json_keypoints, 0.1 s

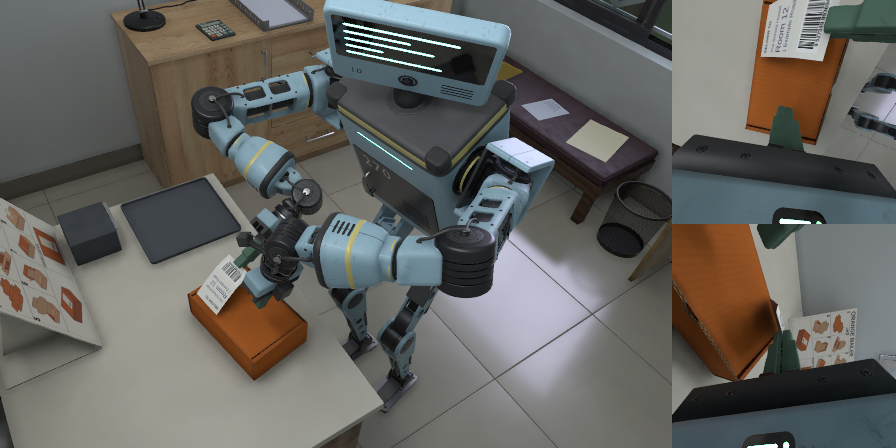R 520 -62 147, 91 0 -42, 42 0 91, 0. L 551 50 149, 14 -24 -96, -99 -1 -14, 0. Base. Camera 955 610 1081, -52 -48 -71, -73 68 8
{"right": {"points": [410.8, -62.2, 197.2, 515.6, -62.0, 137.9, 524.0, -62.0, 156.0]}, "left": {"points": [534.3, 78.9, 264.6, 541.2, 50.3, 147.8, 561.0, 50.6, 150.6]}, "base": [0.0, 0.0, 0.000]}

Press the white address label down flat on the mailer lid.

{"right": {"points": [407.8, -25.0, 191.2, 512.6, -24.6, 131.9, 521.0, -24.5, 150.0]}, "left": {"points": [535.4, 77.3, 263.5, 542.3, 48.6, 146.8, 562.1, 48.9, 149.6]}}
